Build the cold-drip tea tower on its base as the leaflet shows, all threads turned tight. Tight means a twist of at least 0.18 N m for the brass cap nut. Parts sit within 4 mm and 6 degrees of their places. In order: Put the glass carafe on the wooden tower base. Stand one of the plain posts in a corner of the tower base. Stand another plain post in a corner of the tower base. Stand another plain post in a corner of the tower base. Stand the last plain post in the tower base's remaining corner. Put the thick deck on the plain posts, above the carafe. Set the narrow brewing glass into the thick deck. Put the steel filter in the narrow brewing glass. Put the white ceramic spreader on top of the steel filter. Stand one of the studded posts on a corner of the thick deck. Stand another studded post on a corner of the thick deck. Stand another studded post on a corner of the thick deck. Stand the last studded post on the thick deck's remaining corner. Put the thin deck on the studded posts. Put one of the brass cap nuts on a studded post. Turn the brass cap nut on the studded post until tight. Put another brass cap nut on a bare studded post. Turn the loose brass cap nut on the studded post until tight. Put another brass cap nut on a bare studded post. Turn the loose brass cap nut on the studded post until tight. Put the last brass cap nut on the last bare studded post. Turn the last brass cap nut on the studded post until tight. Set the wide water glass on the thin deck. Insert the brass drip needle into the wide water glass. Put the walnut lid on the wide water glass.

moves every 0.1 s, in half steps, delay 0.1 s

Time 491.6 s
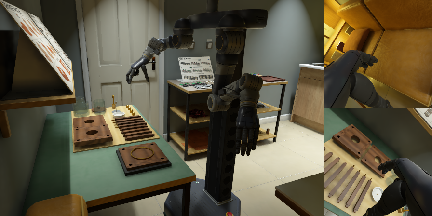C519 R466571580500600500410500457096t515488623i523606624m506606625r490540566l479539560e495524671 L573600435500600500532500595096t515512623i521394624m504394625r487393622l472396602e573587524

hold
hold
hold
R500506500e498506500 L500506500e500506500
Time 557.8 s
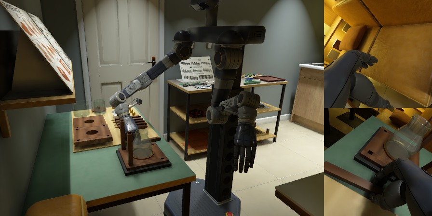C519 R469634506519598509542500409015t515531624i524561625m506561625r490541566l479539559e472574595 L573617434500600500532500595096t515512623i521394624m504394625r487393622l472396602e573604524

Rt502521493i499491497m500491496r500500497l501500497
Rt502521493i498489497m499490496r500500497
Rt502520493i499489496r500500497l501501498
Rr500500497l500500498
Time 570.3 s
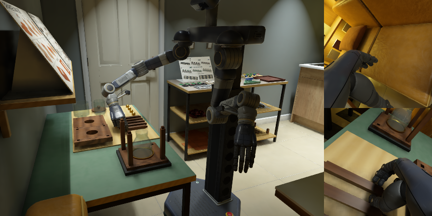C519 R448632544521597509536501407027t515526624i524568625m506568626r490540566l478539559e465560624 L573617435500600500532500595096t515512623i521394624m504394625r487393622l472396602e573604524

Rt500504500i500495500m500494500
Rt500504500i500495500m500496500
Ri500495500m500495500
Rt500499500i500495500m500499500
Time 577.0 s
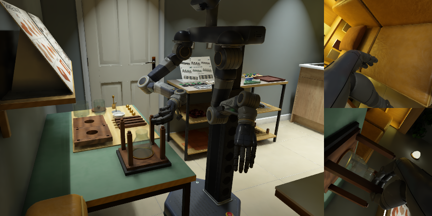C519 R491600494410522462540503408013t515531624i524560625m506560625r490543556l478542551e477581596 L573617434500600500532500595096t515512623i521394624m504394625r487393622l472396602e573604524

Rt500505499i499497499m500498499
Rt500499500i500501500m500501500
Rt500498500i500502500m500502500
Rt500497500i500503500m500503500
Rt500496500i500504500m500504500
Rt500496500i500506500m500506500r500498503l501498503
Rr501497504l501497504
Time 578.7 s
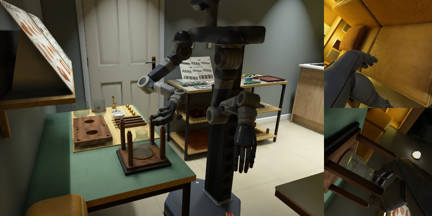C519 R491600494410522462540503408029t515524625i524569625m506569625r490540565l478540559e477581596 L573617434500600500532500595096t515512623i521394624m504394625r487393622l472396602e573604524

R523462532t500481500i500518500m500518500
R515458552500502500500e490492521
R490468569497508494500e486488545
R465478575493514487500
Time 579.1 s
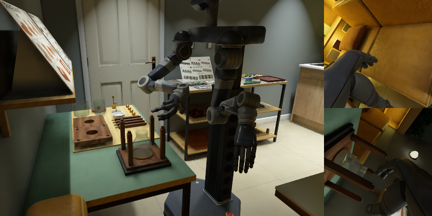C519 R496592500410523462540503408071t514504625i524590625m506590625r490540566l478539559e476580598 L573617434500600500532500595096t515512623i521394624m504394625r487393622l472396602e573604524

R453486560492520481500
R450492538490524477500
R454498520490526475500
R457498510490526477500
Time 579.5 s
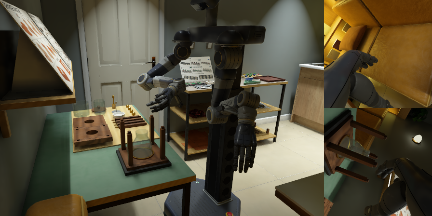C519 R486589513410533472527493404074t514502625i524591625m506591625r490540566l478539559e475579611 L573617435500600500532500595096t515512623i521394624m504394625r487393622l472396602e573603524

R457500506490524477500
R457500504488524477500
R457498504488524477500
R457500504490524475500
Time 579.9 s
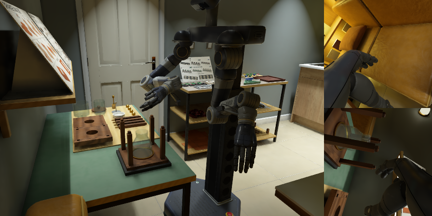C519 R477590515413548486506482402074t514502625i524591625m506591625r490540566l478539559e480583613 L573617434500600500532500595096t515512623i521394624m504394625r487393622l472396602e573603524

R457502504490524475500
R459504504488524477500
R457504504490524477500e507508491
R457506504490524477500e503504488
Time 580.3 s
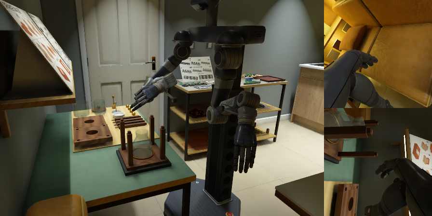C519 R467591516422563497483475405074t514502625i524591625m506591625r490540566l478539559e484587612 L573617434500600500532500595096t515512623i521394624m504394625r487393622l472396602e573603524

R455506504488524477500
R457508506488524477500
R457510506490524477500
R455512506490524477500
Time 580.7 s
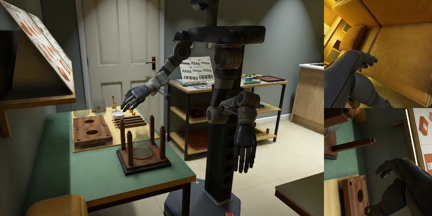C519 R458593517435576505461472412074t514502625i524591625m506591625r490540566l478539559e485588610 L573617434500600500532500595096t515512623i521394624m504394625r487393622l472396602e573603524

R455512504488524477500
R455514506488524477500
R455514506490524477500
R455516506490524477500
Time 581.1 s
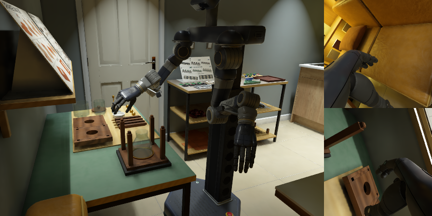C519 R448597518452587508441475423074t514502625i524591625m506591625r490540566l478539559e485588607 L573617434500600500532500595096t515512623i521394624m504394625r487393622l472396602e573603524

R455518506488524477500
R455518508488524477500
R455520508490524477500
R455522508490524477500e485488491
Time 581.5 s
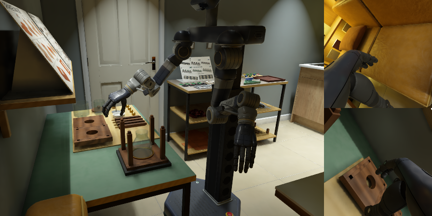C519 R439602520470595508424482438074t514502625i524591625m506591625r490540566l478539559e484587604 L573617434500600500532500595096t515512623i521394624m504394625r487393622l472396602e573603524

R455520508488524477500
R455522508488524477500
R459534506490520479500
R465542505492518481500
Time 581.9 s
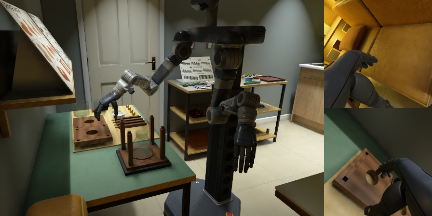C519 R429607521490599504411493455074t514502625i524591625m506591625r490540566l478539559e481585602 L573617435500600500532500595096t515512623i521394624m504394625r487393622l472396602e573604524

R478542504495512488500
R490536503496506496500
R500520504
hold
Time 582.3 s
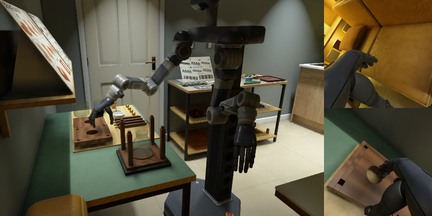C519 R424616521500600500407500463074t514502625i524591625m506591625r490540566l478539559e481585600 L573617434500600500532500595096t515512623i521394624m504394625r487393622l472396602e573604524

hold
R500498500
hold
R502500500
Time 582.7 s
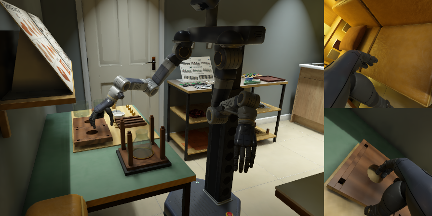C519 R424617521500600500407500464074t514502625i524591625m506591625r490540566l478539559e482586600 L573617435500600500532500595096t515512623i521394624m504394625r487393622l472396602e573604524

R502510502
R502520502
R500524502
R502524500
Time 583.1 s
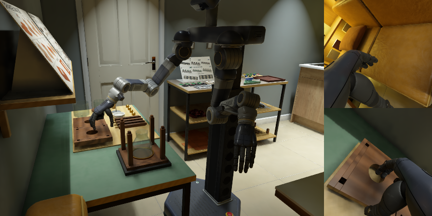C519 R424619521500600500407500464074t514502625i524591625m506591625r490540566l478539559e482586601 L573617435500600500532500595096t515512623i521394624m504394625r487393622l472396602e573604524

R502522500
R502520502
R502518502
R502516502
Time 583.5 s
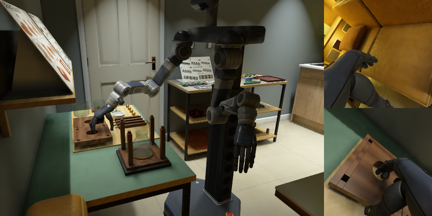C519 R424625521500600500407500464074t514502625i524591625m506591625r490540566l478539559e484588601 L573617434500600500532500595096t515512623i521394624m504394625r487393622l472396602e573604524

hold
R502502502
hold
hold
Rt501503500i500496500m500496500
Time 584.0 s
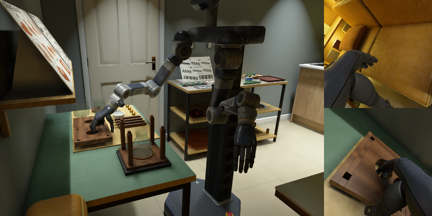C519 R424627521500600500407500464074t514502625i524591625m506591625r490540566l478539559e485588601 L573617435500600500532500595096t515512623i521394624m504394625r487393622l472396602e573604524

Ri500495500m500495500
Rt500503500i500495500m500495500
Rt500503500i500495500m500495500
Rt500503500i500495500m500495500
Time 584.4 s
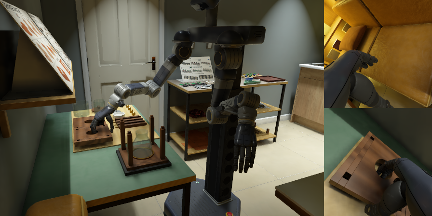C519 R424627521500600500407500464065t515505625i524586625m506586625r490540566l478539559e485588601 L573617435500600500532500595096t515512623i521394624m504394625r487393622l472396602e573604524

Rt500503500i500495500m500495500
Rt500503500i500495500m500499500
Rt500499500i499500500
Rt500511500i499495500m500494499r500500499l501500499
Rt501524498i499489499m500488498r500500497l501500497
Rt502533495i499484498m500484496
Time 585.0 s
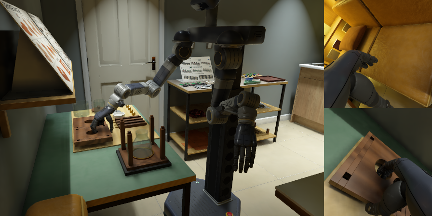C519 R424627521500600500407500464058t515509625i523581626m506582625r490540565l479539559e485588601 L573617435500600500532500595096t515512623i521394624m504394625r487393622l472396602e573604524

Rr500500497l501500497
Rt502532494i499483498m499483496r500500497
Rl500500498
Ri499483497r500500497l500500498
R500496500
R502480502r500501497l500501498e488490501
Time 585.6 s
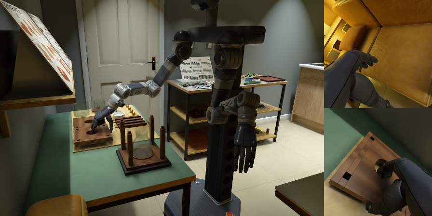C519 R424627521500600500407500464056t515510625i523581626m506581625r490540560l479540554e485588601 L573617434500600500532500595096t515512623i521394624m504394625r487393622l472396602e573604524

R504460502500498500500
R511440507500490500500
R521428514500480502500r500501499l500501499
R530434521498472502500
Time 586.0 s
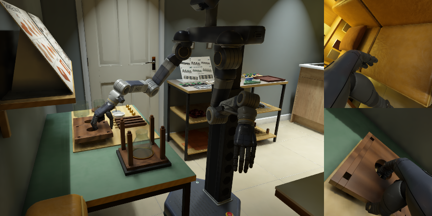C519 R425620522501600501408501461056t515509625i523580625m506581626r490541558l478541552e483586602 L573617434500600500532500595096t515512623i521394624m504394625r487393622l472396602e573604524

R538448523498466502500
R540456526500464500500r500501499
R540456526500464500500
R540456526500464502500
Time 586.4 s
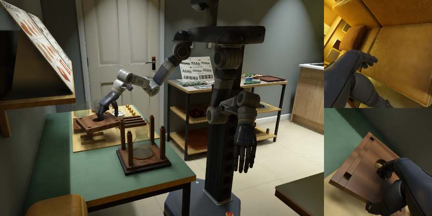C519 R432608527500600500420500440056t515509625i523580625m506581626r490542557l478541552e484587608 L573617435500600500532500595096t515512623i521394624m504394625r487393622l472396602e573604524

R542456526498464502500e501498532
R542456528498464500500
R540458528500464500500
R540458526500464500500
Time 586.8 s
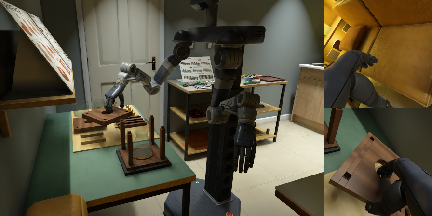C519 R441600532500600500440500420056t515509625i523580625m506581626r490542556l478541551e484587615 L573617435500600500532500595096t515512623i521394624m504394625r487393622l472396602e573604524

R540456524498464500500
R541458518498464500500
R539460512498464500500
R540462502498464500500
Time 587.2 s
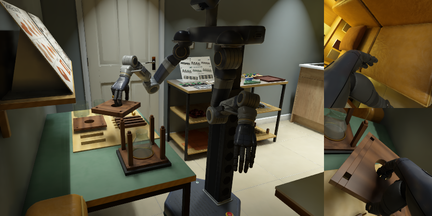C519 R450591537500600500464500407056t515509625i523580625m506581626r490542556l478541551e483585618 L573617435500600500532500595096t515512623i521394624m504394625r487393622l472396602e573604524

R541464488498464500500
R543468464500464500500
R541476441500464500500e463468463
R537484421498470498500e464468449
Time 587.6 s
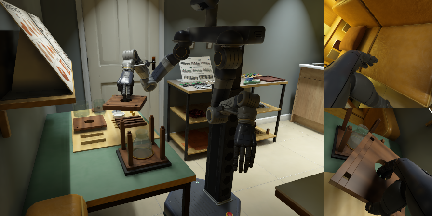C519 R459584534499600501491500400056t515509625i523580625m506581626r490542556l478541551e477581616 L573617435500600500532500595096t515512623i521394624m504394625r487393622l472396602e573604524

R532490406498474498500e470468435
R531494400498476500500e476468426
R531494398496478502500e485468424
R531494400496478502500e491466421
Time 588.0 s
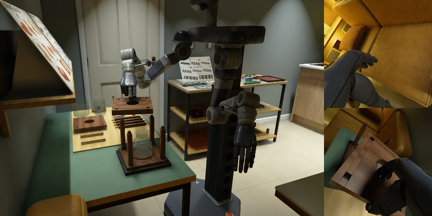C519 R466582514500600501513501401056t515509625i523580625m506581626r490542556l478541551e470573602 L573617434500600500532500595096t515512623i521394624m504394625r487393622l472396602e573604524

R529494402498478500500e495464419
R526496408496478500500e501466422
R523498418496482500500
R517508445496488500500
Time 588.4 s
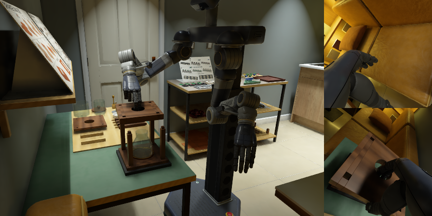C519 R472582492500600501531501405056t515509625i523580625m506581626r490542556l478541551e469565584 L573617434500600500532500595096t515512623i521394624m504394625r487393622l472396602e573604524

R508518475496494500500
R503514494
hold
hold
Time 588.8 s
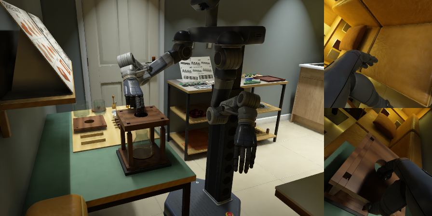C519 R474585484500600501536501407056t515509625i523580625m506581626r490542556l478541551e471563577 L573617434500600500532500595096t515512623i521394624m504394625r487393622l472396602e573604524

R500496502
R500498502
R502504502496500500500
R504512504494500499500
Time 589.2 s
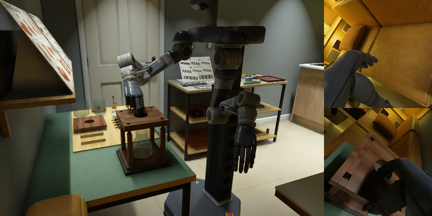C519 R474585484500600501536500407056t515510625i523580625m506581626r490542556l478541551e471563577 L573617434500600500532500595096t515512623i521394624m504394625r487393622l472396602e573604524

R502512504494498499500
R502510504
R500508502
R502508502
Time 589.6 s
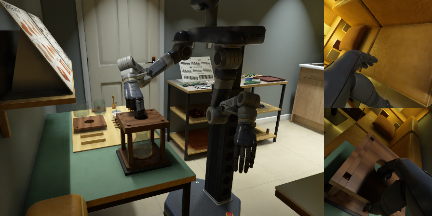C519 R474589484500600498537498407056t515509625i523580625m506581626r490542556l478541551e472566579 L573617434500600500532500595096t515512623i521394624m504394625r487393622l472396602e573604524

R502508502
R502506502
R502502504
Rt501532494i500484498r499501499l500500499
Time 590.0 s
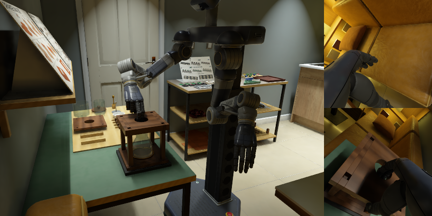C519 R474591483500600498537498407056t515509625i523580625m506581626r490542556l478541551e472567579 L573617434500600500532500595096t515512623i521394624m504394625r487393622l472396602e573604524

hold
hold
R500502502500500500500t500517498i500492499m500491498
Rt500500501i499500500m500499500l500500501
R502502502t500499500i500501500m500501500r501500500
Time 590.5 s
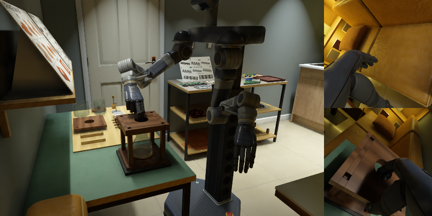C519 R474591484500600498537498407056t515509625i524580626m506581626r489543556l478542551e472567579 L573617434500600500532500595096t515512623i521394624m504394625r487393622l472396602e573604524

Rt500498500i500503500m500503500
Rt500498500i500504500m500504500
Rt500494500i500509500m500509500r500498502l501500501
Rr499499504l501497503
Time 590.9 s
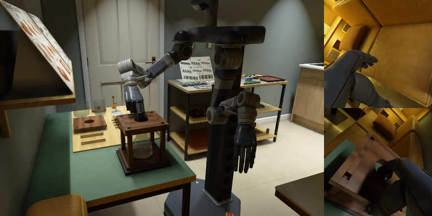C519 R474592484500600498537498407063t515506625i523583626m506584626r490543556l478542551e472568579 L573617434500600500532500595096t515512623i521394624m504394625r487393622l472396602e573604524

Rt500498500r500497505l501499503
R502490502t500501500r500499506l501498503
R500478502l501500505
R500464502r500501503
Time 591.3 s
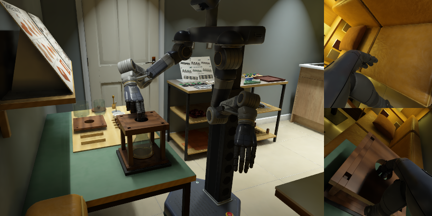C519 R474590484500600498537498407074t515502625i523591626m506591626r490540562l479539555e472567579 L573617434500600500532500595096t515512623i521394624m504394625r487393622l472396602e573604524

R502456502r500500502l500500503
R504456502r500500502
R502464502
R502478502
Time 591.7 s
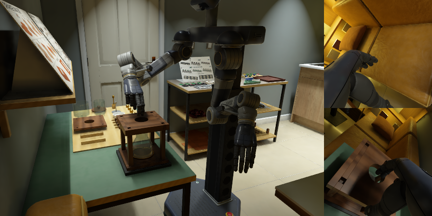C519 R474582484500600498537498407073t515502625i523591626m506591626r490540565l479539559e471563577 L573617434500600500532500595096t515512623i521394624m504394625r487393622l472396602e573604524

R502490504
hold
hold
hold
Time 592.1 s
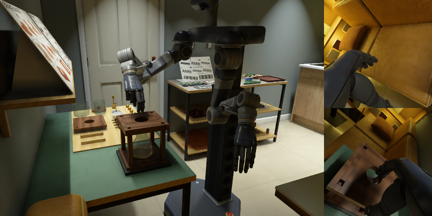C519 R474579484500600498537498407073t515502625i523591626m506591626r490540566l479539559e470562577 L573617434500600500532500595096t515512623i521394624m504394625r487393622l472396602e573604524

R490498519500504500500t500490500i500510500m500510500e492500517
R476498540500506500500e487504535
R462498563500508500500
R453498578500512500500
